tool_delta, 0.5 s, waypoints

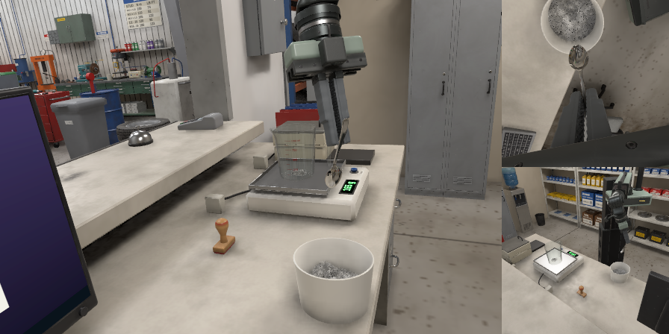R 117 142 556, 7 93 -35, 98 -1 19, 6. Camera 450, -3 30 95, 100 9 0

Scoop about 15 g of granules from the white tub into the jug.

R485501508499501497494
